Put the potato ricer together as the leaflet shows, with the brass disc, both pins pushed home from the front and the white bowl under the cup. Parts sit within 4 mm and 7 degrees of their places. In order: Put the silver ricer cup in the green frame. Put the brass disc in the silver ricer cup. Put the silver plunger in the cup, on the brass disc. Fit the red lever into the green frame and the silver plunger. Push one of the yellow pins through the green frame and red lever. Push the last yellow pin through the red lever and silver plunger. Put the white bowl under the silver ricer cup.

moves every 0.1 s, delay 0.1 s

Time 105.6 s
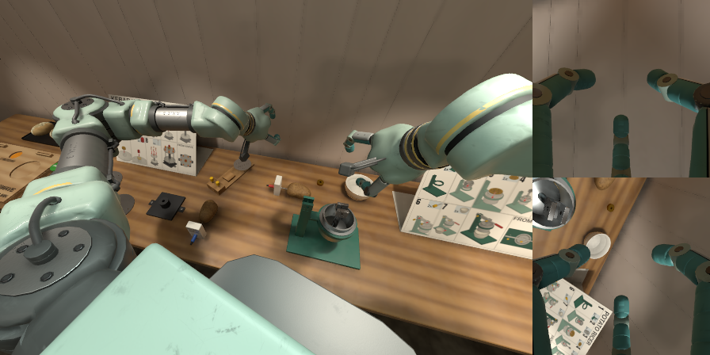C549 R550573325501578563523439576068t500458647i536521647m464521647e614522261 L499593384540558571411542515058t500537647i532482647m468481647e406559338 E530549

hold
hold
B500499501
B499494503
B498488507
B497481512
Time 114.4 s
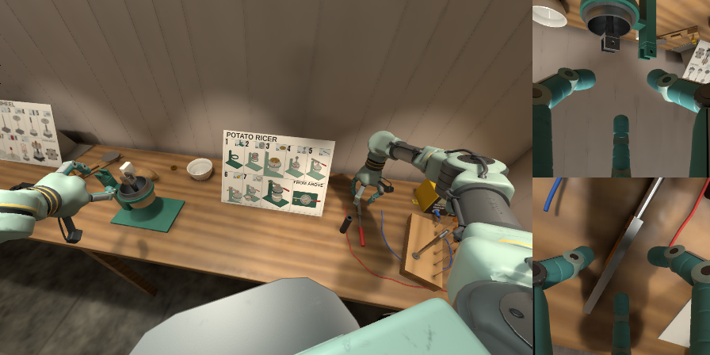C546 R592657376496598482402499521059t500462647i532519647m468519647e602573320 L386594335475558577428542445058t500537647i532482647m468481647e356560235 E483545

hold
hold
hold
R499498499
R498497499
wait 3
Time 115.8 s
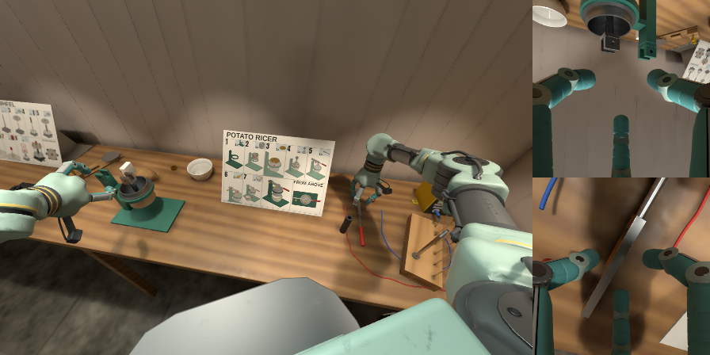C546 R592661376496599483402500521045t500469647i526515647m474515647e600576321 L386594335475558577428542445058t500537647i532482647m468481647e356560235 E483545

R501511499t500505500i495497500m505497500
R500507499t500505500i495497500m505497500
R500503499t500505500i495497500m505497500
Rt500505500i495497500m505497500
Rt500505500i495497500m505497500
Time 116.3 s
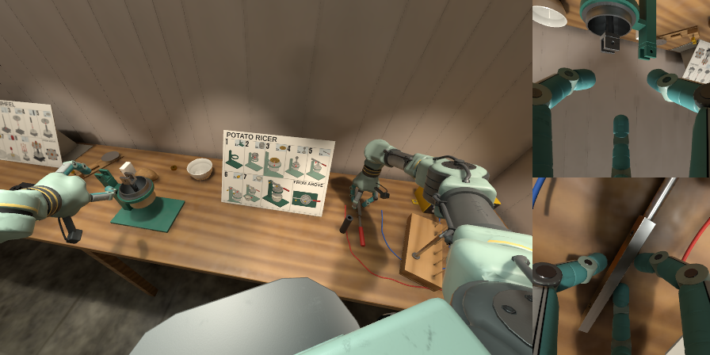C546 R592665376496599483402500521028t500477647i519511647m481511647e598578321 L386594335475558577428542445058t500537647i532482647m468481647e356560235 E483545

Rt500505500i495497500m505497500
Rt500505500i495497500m505497500
Rt500505500i495497500m506497500
Rt500500499i494496499m502499499
Rt500500499i494496499
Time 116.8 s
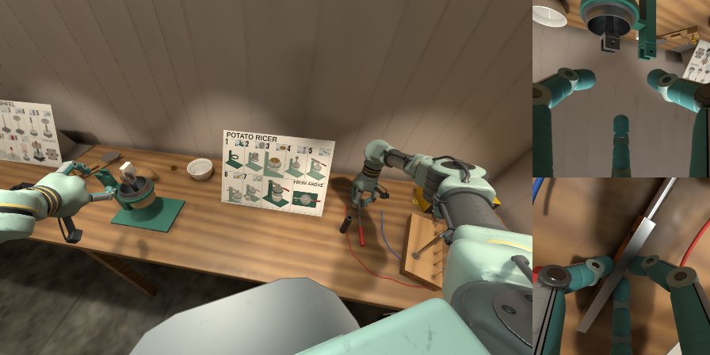C546 R592665376496599483402500521016t500483647i513508648m487508648e598578321 L386594335475558577428542445058t500537647i532482647m468481647e356560235 E483545

Ri494495499
Ri494495499
Ri497497498
Rt500512495i486491490m513492493
Rt500522489i475484479m524486483
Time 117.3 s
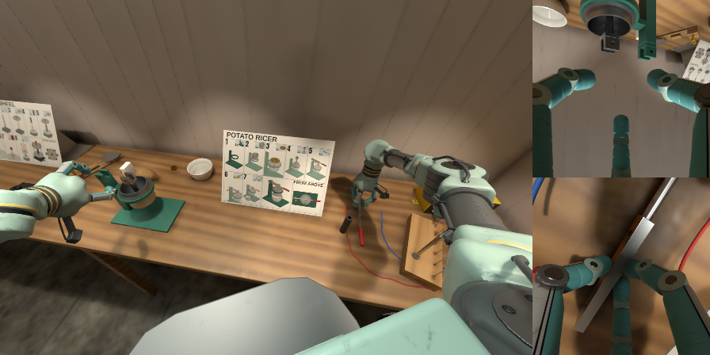C546 R592665376496599483402500521013t500481647i508506648m488507646e598578321 L386594335475558577428542445058t500537647i532482647m468481647e356560235 E483545

Rt500528483i471480472m529483475
Ri473481474
R499498498t500527483
Ri473481473
Rt500526484
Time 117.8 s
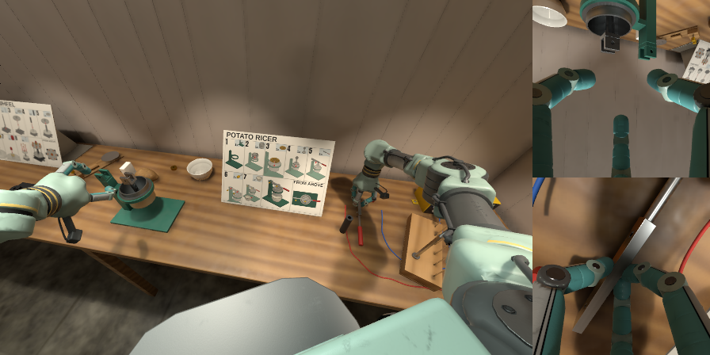C546 R592665376496599483402500521005t500484646i503505645m493505644e598578321 L386594335475558577428542445058t500537647i532482647m468481647e355560235 E483545

hold
hold
R500495499
R500491499
R500485499e502490502
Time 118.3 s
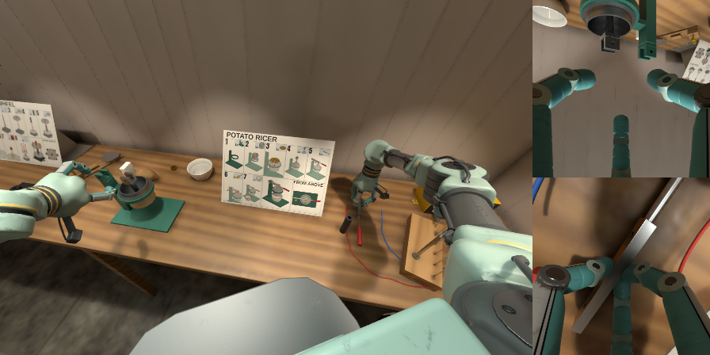C546 R592665376496599483402500521005t500484646i503505645m493505644e598578321 L386594335475558577428542445058t500537647i532482647m468481647e355560235 E483545

R499480498
R499475498
R499472498
R500470498
R500468498
